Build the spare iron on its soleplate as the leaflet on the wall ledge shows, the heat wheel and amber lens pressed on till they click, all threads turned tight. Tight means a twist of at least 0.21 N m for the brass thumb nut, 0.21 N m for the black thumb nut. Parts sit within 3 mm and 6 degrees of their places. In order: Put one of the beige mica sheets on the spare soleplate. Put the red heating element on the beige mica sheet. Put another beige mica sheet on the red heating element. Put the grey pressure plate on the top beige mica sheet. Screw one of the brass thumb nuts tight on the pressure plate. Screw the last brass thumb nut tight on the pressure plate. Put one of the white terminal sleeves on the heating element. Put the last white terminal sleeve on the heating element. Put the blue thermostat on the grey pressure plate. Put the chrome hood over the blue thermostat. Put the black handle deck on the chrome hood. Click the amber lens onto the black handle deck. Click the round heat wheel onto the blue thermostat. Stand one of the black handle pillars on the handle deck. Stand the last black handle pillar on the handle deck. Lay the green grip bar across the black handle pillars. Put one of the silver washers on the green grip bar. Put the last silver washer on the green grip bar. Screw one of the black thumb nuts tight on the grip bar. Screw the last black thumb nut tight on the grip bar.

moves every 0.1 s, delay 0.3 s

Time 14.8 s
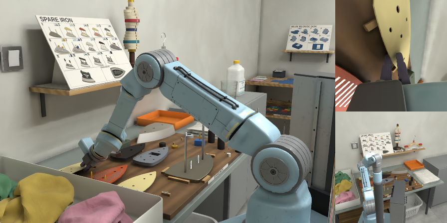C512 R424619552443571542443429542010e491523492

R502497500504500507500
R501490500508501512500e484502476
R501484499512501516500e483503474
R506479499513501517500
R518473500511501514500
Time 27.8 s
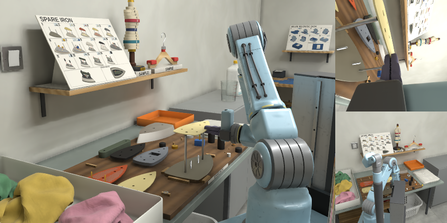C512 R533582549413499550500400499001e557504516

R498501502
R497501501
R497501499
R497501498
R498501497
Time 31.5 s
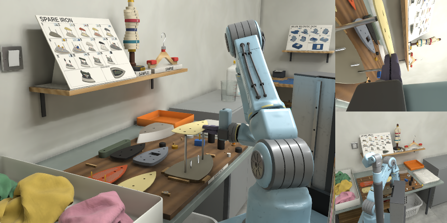C512 R531581551413500549500400500001e555503515

R502501501
R502501502
R501501503
R500501503
R498501502
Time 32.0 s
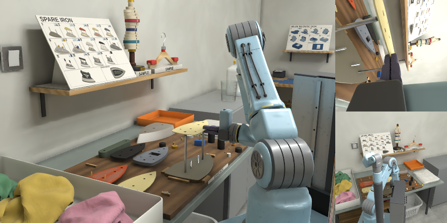C512 R532581550413499549500400499001e556504516

R497501501
R497501499
R496501498
R497501497
R498501496
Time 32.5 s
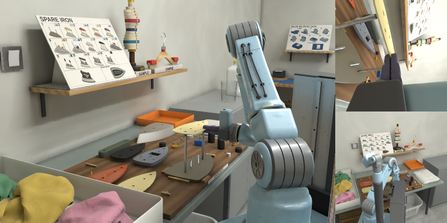C512 R532582551413499549500400499001e556504516

R500501499
R500501501
hold
hold
R500498502
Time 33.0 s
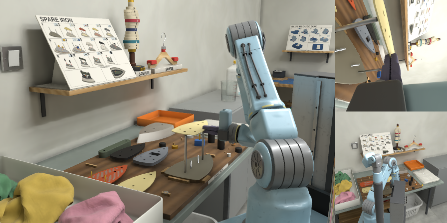C512 R531582550413499549500400499001e556504516

R500496502
R500496501
hold
hold
hold
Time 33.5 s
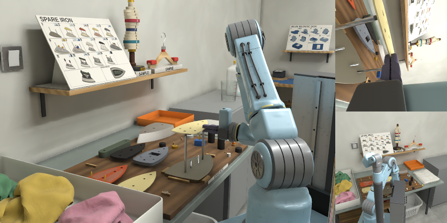C512 R531581551413500549500400500001e555503515

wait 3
R501500500500500501500
R502500501
R503502502
R501504501
R500505500
R500505500
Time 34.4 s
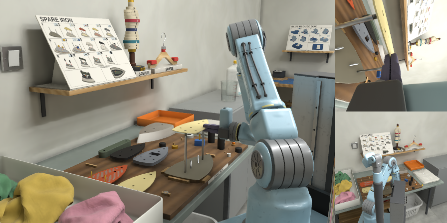C512 R532580551413499549500400500001e556503515

R500506500
R500506500
R500505500
R500505500
R500506500
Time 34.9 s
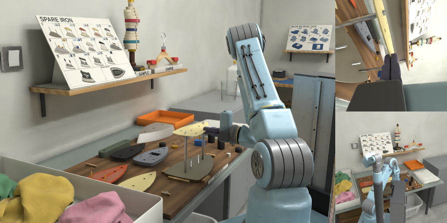C512 R532583551413499549500400499001e557505517

hold
R500501500
hold
hold
R500511500499500499500
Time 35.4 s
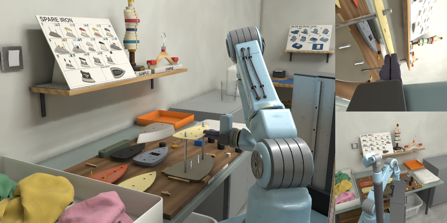C512 R532586551413499549500400500001e557508519

R500522500498500498500
R500527500498500497500
R500527499498500497500
R500527499499500497500
R500527500499500497500
R500527500498500497500
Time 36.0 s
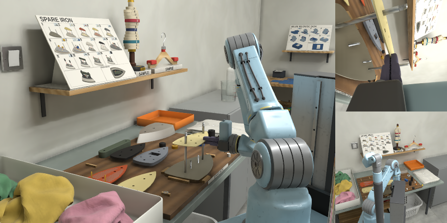C512 R532594551413503549498400502001e556514524

R500527500498500497500
R500526500499500497500
R500522500499500498500
R499514499499500499500
R500506500499500499510
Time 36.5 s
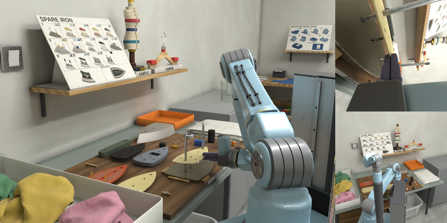C512 R532609551413509549492400505001e555526531

R500502500500500500506
R500500500500500500500
hold
hold
R503500498
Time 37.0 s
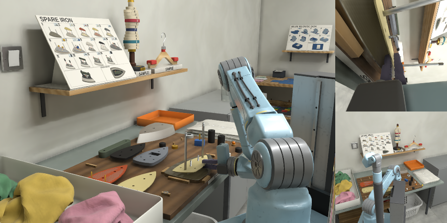C512 R532615551414512549490401506006e554532534

R506499496
R508499496
R509499495
R509499495e504501501
R509498495
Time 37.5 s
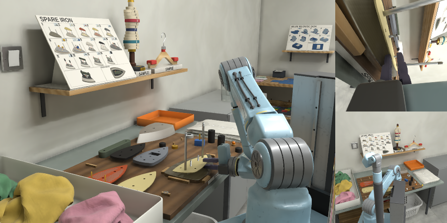C512 R533615550414512549490401506012e555531534

R505499497
hold
hold
hold
hold
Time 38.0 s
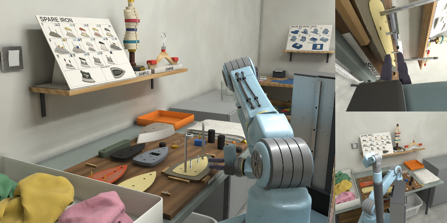C512 R537615548414512549490401506012e558532534

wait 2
R500485500
R500473500
R500480499
R500494500
hold
R500500500
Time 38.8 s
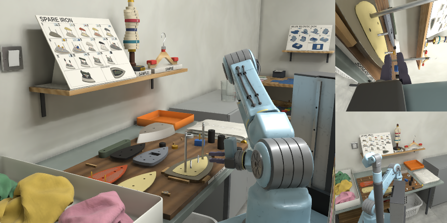C512 R538607548414512549490401506012e557525531

B499500500
B494497503
B483490507
B471483513
B461478517
B452475520
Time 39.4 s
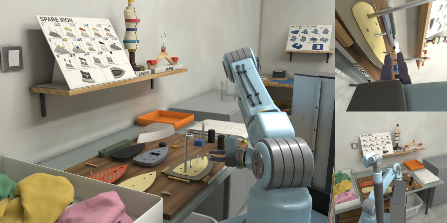C512 R538607548414512549490401506012e557524531

B447473522
B446473523
B447474523
B451477521
B458482517
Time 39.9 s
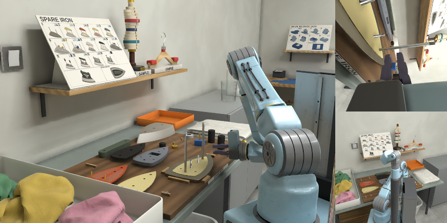C512 R544607568411512543489401506012e564524551

B467487513
B479492509
B492496504
hold
B500501500
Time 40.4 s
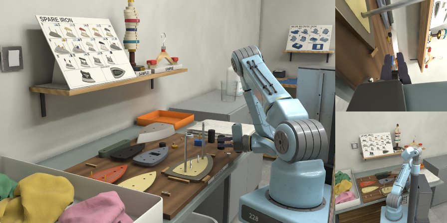C512 R551607588408512537489401505012e572524573

B498500501
B496498501
B495498502
B494498502
B494497503
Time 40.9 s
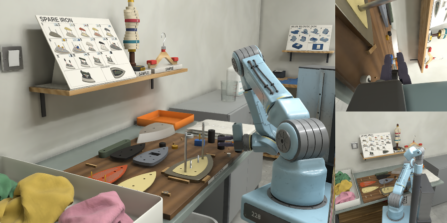C512 R551607590407512536489401505012e573524575

B493497503
B492498503
B492497503
B492496503
B491497504
